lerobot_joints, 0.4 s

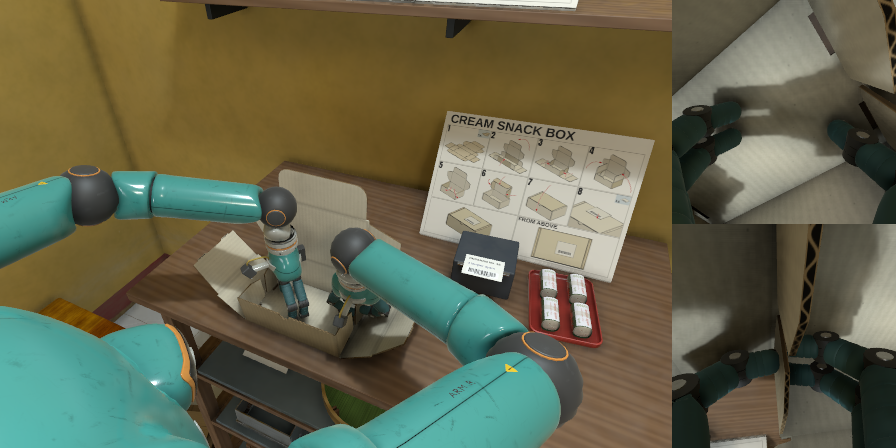R joints 68 44 -66 97 56 -72 -25, 527 -100 31, 33 12 -94, -6 99 10, 0, tips 0 -11 129, 12 6 131, -12 4 130. L joints 83 29 -79 73 82 -78 -71, 508 44 15, -1 0 -100, 67 75 -1, 66, tips 0 42 141, 12 -40 142, -12 -41 142. Torso joints 478. Base. Camera -14 -330 676, 72 36 -59, 42 -91 -4
{"right_j1.pos": 68.5, "right_j2.pos": 43.9, "right_j3.pos": -65.8, "right_j4.pos": 97.0, "right_j5.pos": 55.8, "right_j6.pos": -72.0, "right_j7.pos": -24.5, "right_grip.pos": 0, "right_thumb_x.pos": 0.0, "right_thumb_y.pos": -10.9, "right_thumb_z.pos": 129.2, "right_index_x.pos": 11.5, "right_index_y.pos": 5.7, "right_index_z.pos": 130.6, "right_middle_x.pos": -11.5, "right_middle_y.pos": 4.0, "right_middle_z.pos": 130.1, "left_j1.pos": 83.1, "left_j2.pos": 29.2, "left_j3.pos": -78.9, "left_j4.pos": 72.9, "left_j5.pos": 81.6, "left_j6.pos": -77.7, "left_j7.pos": -70.9, "left_grip.pos": 52, "left_thumb_x.pos": 0.0, "left_thumb_y.pos": 42.5, "left_thumb_z.pos": 141.1, "left_index_x.pos": 11.5, "left_index_y.pos": -40.0, "left_index_z.pos": 142.3, "left_middle_x.pos": -11.5, "left_middle_y.pos": -41.1, "left_middle_z.pos": 142.3, "t1.pos": 478.4, "forward.pos": 0.0, "left.pos": 0.0, "turn_left.pos": 0.0}

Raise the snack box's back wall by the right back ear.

{"right_j1.pos": 68.6, "right_j2.pos": 43.8, "right_j3.pos": -65.8, "right_j4.pos": 97.2, "right_j5.pos": 56.1, "right_j6.pos": -72.0, "right_j7.pos": -24.8, "right_grip.pos": 0, "right_thumb_x.pos": 0.0, "right_thumb_y.pos": 3.8, "right_thumb_z.pos": 120.5, "right_index_x.pos": 11.5, "right_index_y.pos": -9.6, "right_index_z.pos": 118.2, "right_middle_x.pos": -11.5, "right_middle_y.pos": -4.6, "right_middle_z.pos": 124.7, "left_j1.pos": 83.2, "left_j2.pos": 29.4, "left_j3.pos": -79.0, "left_j4.pos": 73.6, "left_j5.pos": 81.2, "left_j6.pos": -78.0, "left_j7.pos": -70.2, "left_grip.pos": 45, "left_thumb_x.pos": 0.0, "left_thumb_y.pos": 36.9, "left_thumb_z.pos": 134.7, "left_index_x.pos": 11.5, "left_index_y.pos": -36.5, "left_index_z.pos": 136.4, "left_middle_x.pos": -11.5, "left_middle_y.pos": -35.5, "left_middle_z.pos": 136.5, "t1.pos": 477.1, "forward.pos": 0.0, "left.pos": 0.1, "turn_left.pos": 0.0}
